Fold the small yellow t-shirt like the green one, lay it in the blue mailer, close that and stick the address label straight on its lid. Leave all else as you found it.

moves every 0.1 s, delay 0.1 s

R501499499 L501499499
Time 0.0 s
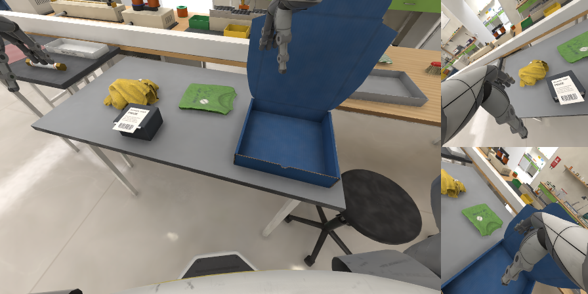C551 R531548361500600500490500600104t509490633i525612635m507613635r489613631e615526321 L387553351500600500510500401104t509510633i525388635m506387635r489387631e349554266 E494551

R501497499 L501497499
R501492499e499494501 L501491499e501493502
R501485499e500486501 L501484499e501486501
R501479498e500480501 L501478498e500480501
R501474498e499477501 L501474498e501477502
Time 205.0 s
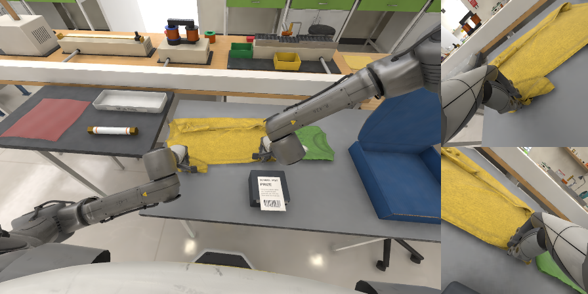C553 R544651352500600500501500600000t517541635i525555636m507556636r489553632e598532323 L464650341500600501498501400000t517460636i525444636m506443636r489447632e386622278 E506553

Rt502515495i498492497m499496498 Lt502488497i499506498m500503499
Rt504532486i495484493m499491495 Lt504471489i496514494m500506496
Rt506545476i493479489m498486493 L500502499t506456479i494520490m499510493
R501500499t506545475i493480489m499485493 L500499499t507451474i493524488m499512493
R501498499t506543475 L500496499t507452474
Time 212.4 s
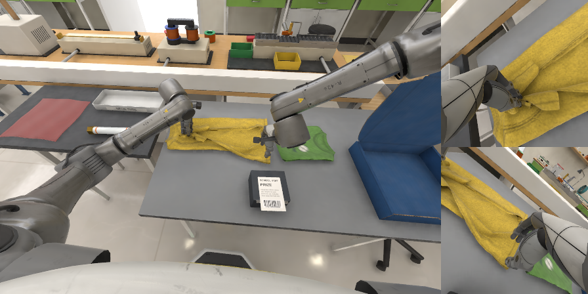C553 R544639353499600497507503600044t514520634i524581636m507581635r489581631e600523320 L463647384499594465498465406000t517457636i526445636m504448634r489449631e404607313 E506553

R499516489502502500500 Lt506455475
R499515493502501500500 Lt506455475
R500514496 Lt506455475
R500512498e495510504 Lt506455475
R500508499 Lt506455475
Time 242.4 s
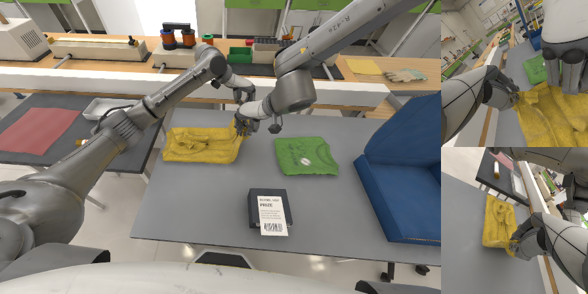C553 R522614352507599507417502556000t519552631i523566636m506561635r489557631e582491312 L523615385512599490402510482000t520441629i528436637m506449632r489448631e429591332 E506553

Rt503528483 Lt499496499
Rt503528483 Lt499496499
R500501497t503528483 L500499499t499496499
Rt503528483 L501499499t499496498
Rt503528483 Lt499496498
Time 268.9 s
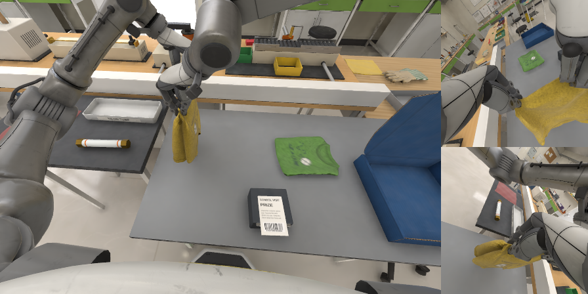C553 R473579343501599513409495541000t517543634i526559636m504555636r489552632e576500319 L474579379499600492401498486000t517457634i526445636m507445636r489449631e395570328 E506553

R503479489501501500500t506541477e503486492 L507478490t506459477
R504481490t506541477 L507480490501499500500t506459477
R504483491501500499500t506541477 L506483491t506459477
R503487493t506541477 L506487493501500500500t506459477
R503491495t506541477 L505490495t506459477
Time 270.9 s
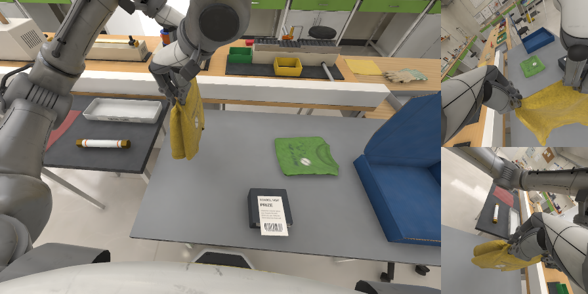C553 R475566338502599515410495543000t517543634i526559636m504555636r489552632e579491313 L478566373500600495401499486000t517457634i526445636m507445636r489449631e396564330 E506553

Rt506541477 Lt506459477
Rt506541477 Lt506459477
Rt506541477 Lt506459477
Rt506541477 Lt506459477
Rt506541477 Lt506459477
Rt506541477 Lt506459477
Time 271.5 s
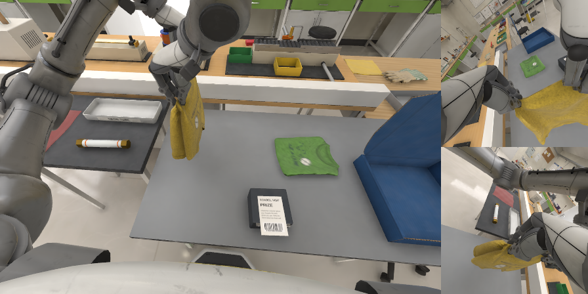C553 R475566338502599515410495543000t517543634i526559636m504555636r489552632e579491313 L478566373500600495401499486000t517457634i526445636m507445636r489449631e396564330 E506553

Rt506541477 Lt506459477
Rt506541477 Lt506459477
Rt506541477 Lt506459477
Rt506541477 Lt506459477 B499497500
Rt506541477 Lt506459477 B497491500
R503499498501500501500t506541477 Lt506459477 B493482500
Rt506541477 Lt506459477 B490473500
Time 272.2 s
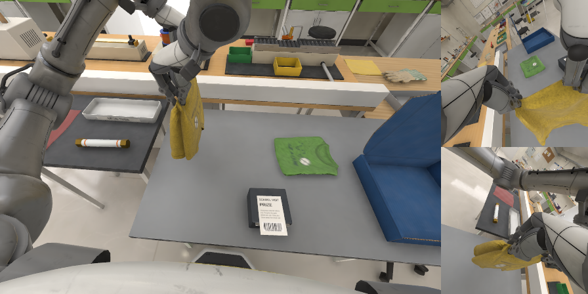C553 R475566338502599515410496543000t517543634i526559636m504555636r489552632e580491313 L478567373500600495401499485000t517457634i526445636m507445636r489449631e398564330 E506553

Rt506541477 Lt506459477 B487465500
Rt506541477 Lt506459477 B484457501
Rt506541477 Lt506459477 B481450501
Rt506541477 Lt506459477 B479446500
Rt506541477 Lt506459477 B478442500
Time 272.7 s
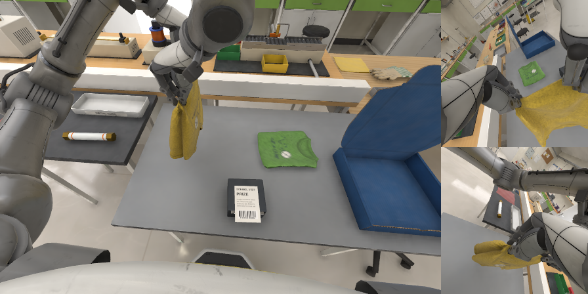C553 R475566338502599516410494543000t517543634i526559636m504555636r489552632e580491312 L479566373500600495401499486000t517457634i526445636m507445636r489449631e397564330 E506553

Rt506541477 Lt506459477 B477438501
Rt506541477 Lt506459477 B476437501
Rt506541477 Lt506459477 B476437500
Rt506541477 Lt506459477 B476437500
Rt506541477 Lt506459477 B478440500
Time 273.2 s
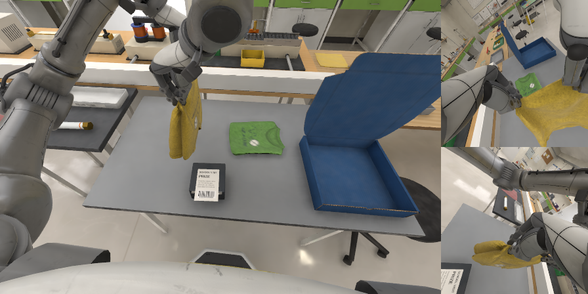C553 R475566338501599516410494543000t517543634i526559636m504555636r489552632e579491313 L478566373500600495401499486000t517457634i526445636m507445636r489449631e396564330 E506553

Rt506541477 Lt506459477 B479444501
Rt506541477 Lt506459477 B481449501
Rt506541477 Lt506459477 B483455500
Rt506541477 Lt506459477 B486463500
Rt506541477 Lt506459477 B488470500
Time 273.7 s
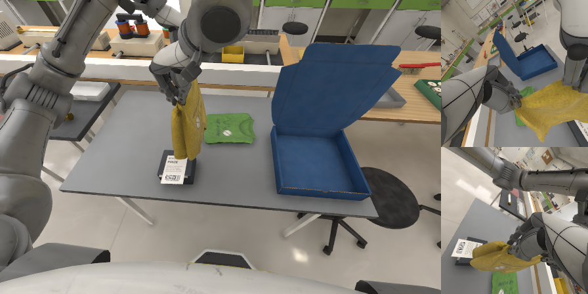C553 R474566338501599516410494543000t517543634i526559636m504555636r489552632e578491313 L478566374499600495401499486000t517457634i526445636m507445636r489449631e396564330 E506553

Rt506541477 Lt506459477 B492479500
Rt506541477 Lt506459477 B496488500
Rt506541477 Lt506459477 B499494500
Rt506541477 Lt506459477 B500491500
Rt506541477 Lt506459477 B500480500
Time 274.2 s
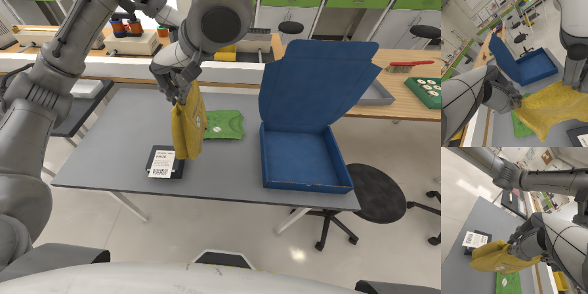C553 R475566338501599516410494543000t517543634i526559636m504555636r489552632e578491314 L478566374499600495401499486000t517457634i526445636m507445636r489449631e396564330 E506553

R504498497500500500500t506541477 Lt506459477 B500468500
Rt506541477 Lt506459477 B500457500
Rt506541477 Lt506459477 B500448499
Rt506541477 Lt506459477 B500442499
Rt506541477 Lt506459477 B500438500
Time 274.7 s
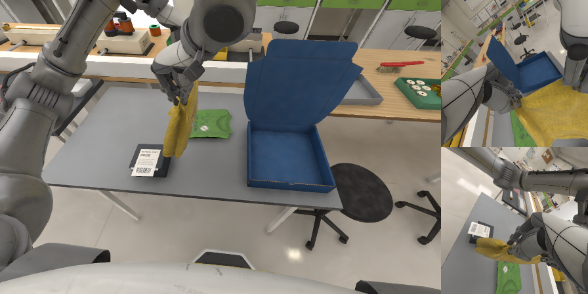C553 R476566338502599516410495543000t517543634i526559636m504555636r489552632e580491313 L479566373500600495401499486000t517457634i526445636m507445636r489449631e397564330 E506553

Rt506541477 Lt506459477 B500436500
Rt506541477 Lt506459477 B500437500
Rt506541477 Lt506459477 B500440499
Rt506541477 Lt506459477 B500445499
Rt506541477 Lt506459477 B500452499
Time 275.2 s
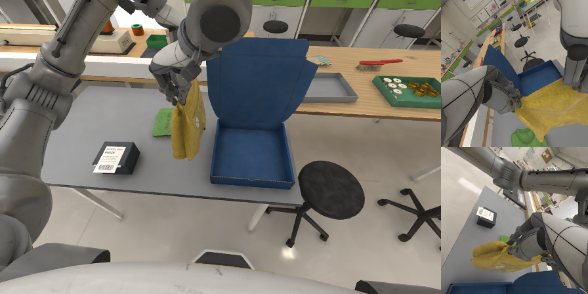C553 R475566338502599516410495543000t517543634i526559636m504555636r489552632e578491313 L478566373499600495401499486000t517457634i526445636m507445636r489449631e396564330 E506553

Rt506541477 Lt506459477 B500461500
Rt506541477 Lt506459477 B500473500
Rt506541477 Lt506459477 B500485500
Rt506541477 Lt506459477
Rt506541477 Lt506459477
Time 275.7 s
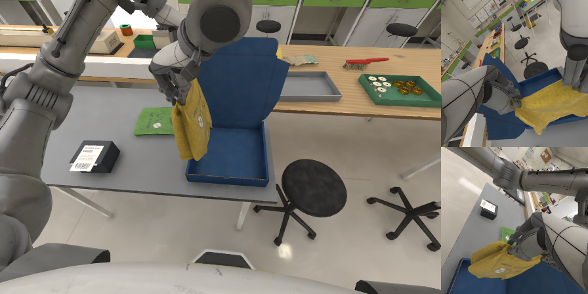C553 R474566338501599516410494543000t517543634i526559636m504555636r489552632e577491313 L478566373499600495401498486000t517457634i526445636m507445636r489449631e395564330 E506553

Rt506541477 Lt506459477
Rt506541477 Lt506459477
Rt506541477 Lt506459477
Rt506541477 Lt506459477
Rt506541477 Lt506459477
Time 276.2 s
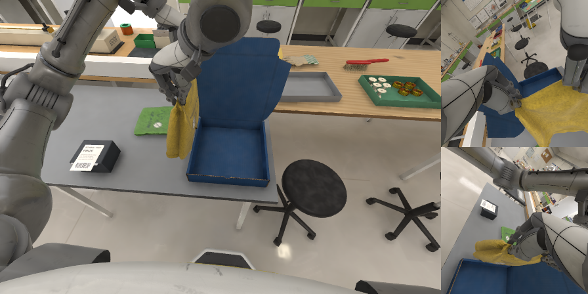C553 R475566338502599516410495543000t517543634i526559636m504555636r489552632e579491313 L478566373500600495401499486000t517457634i526445636m507445636r489449631e396564330 E506553

Rt506541477 Lt506459477
Rt506541477 Lt506459477
Rt506541477 L501499499t506459477
Rt506541477 Lt506459477
Rt506541477 Lt506459477
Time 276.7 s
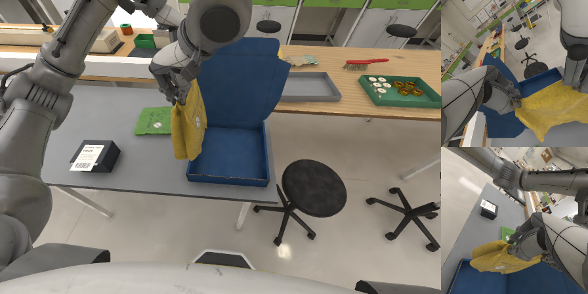C553 R475566338502599516410495543000t517543634i526559636m504555636r489552632e579491313 L478566373500600495401499486000t517457634i526445636m507445636r489449631e397564330 E506553

Rt506541477 Lt506459477
Rt506541477 Lt506459477 E494496
Rt506541477 Lt506459477 E483488
Rt506541477 L501499498t506459477 E475482
Rt506541477 Lt506459477 E479485
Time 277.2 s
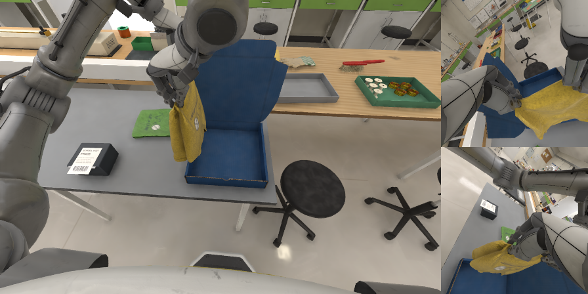C552 R472567337501599516409495540000t517543634i526559636m504555636r489552632e577491315 L475567373500600495401499483000t517457634i526445636m507445636r489449631e394564327 E504552

Rt506541477 Lt506459477
Rt506541477 Lt506459477
Rt506541477 Lt506459477
Rt506541477 Lt506459477
Rt506541477 Lt506459477
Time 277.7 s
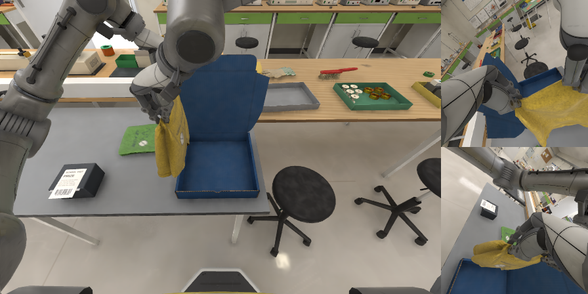C549 R465568334500599516406495534000t517543634i526559636m504555636r489552632e571492319 L465568370500600495403499476000t517457634i526445636m507445636r489449631e387565319 E500549

Rt506541477 Lt506459477
Rt506541477 Lt506459477
Rt506541477 Lt506459477
Rt506541477 Lt506459477
Rt506541477 Lt506459477
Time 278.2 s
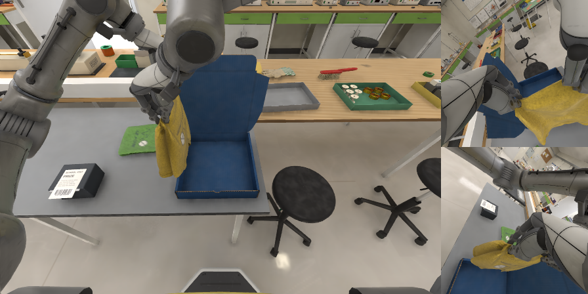C549 R465568334500599516406495534000t517543634i526559636m504555636r489552632e571492319 L464568370500600495403499476000t517457634i526445636m507445636r489449631e387565318 E500549

Rt506541477 Lt506459477
Rt506541477 Lt506459477
Rt506541477 Lt506459477
Rt506541477 Lt506459477
R502499499t506541477 L502499499t506459477
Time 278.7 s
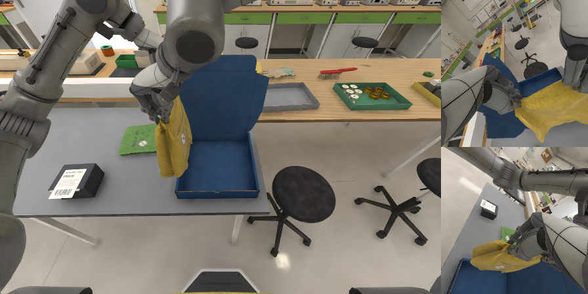C549 R465568334500599516406495534000t517543634i526559636m504555636r489552632e571492319 L464568370500600495403499476000t517457634i526445636m507445636r489449631e387565318 E500549

R507499499500501500500t506541477 L507499500t506459477
R513500500t506541477 L513499501t506459477
R519500501500502501500t506541477 L519499501t506459477
R524500502500503501500t506541477 L524500502t506459477
R529501502500504500500t506541477 L529500503t506459477
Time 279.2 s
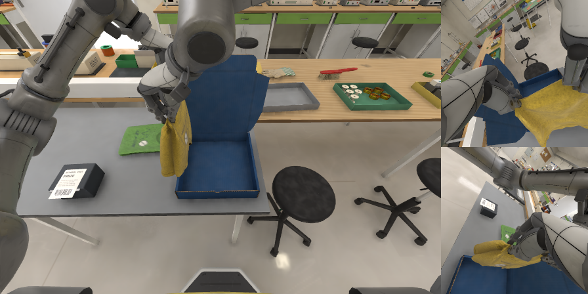C549 R469568335500599516407494535000t517543634i526559636m504555636r489552632e576492319 L469568370500600495403499476000t517457634i526445636m507445636r489449631e391565321 E500549

R531501503500505500500t506541477 L531500503t506459477
R531501503501504501500t506541477e527501491 L531500502t506459477
R531501502501504501500t506541477e527501490 L530501503t506459477
R530500501500504500500t506541477e527503490 L530501502t506459477
R530501501500504500500t506541477e527505490 L531500502t506459477
